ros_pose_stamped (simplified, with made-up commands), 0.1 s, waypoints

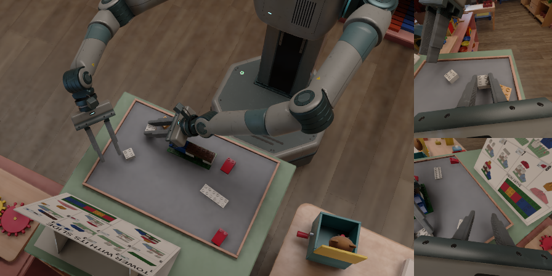R 756 -345 866, 45 58 -68, 78 -62 -1, 46. L 600 -286 820, 12 -79 -60, -99 -14 -1, 30. Base. Camera 1205 196 2365, -39 -17 -91, -43 90 1
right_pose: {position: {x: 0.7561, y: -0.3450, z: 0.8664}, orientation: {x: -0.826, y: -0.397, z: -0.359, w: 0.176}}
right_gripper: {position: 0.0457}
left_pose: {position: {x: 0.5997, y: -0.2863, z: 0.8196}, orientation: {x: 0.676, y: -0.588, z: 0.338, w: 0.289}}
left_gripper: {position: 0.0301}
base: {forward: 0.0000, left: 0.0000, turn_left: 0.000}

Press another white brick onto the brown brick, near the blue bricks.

right_pose: {position: {x: 0.7154, y: -0.3182, z: 0.8438}, orientation: {x: -0.825, y: -0.397, z: -0.360, w: 0.177}}
left_pose: {position: {x: 0.6015, y: -0.2306, z: 0.8595}, orientation: {x: 0.675, y: -0.587, z: 0.339, w: 0.291}}
left_gripper: {position: 0.0000}
base: {forward: 0.0002, left: -0.0004, turn_left: 0.000}
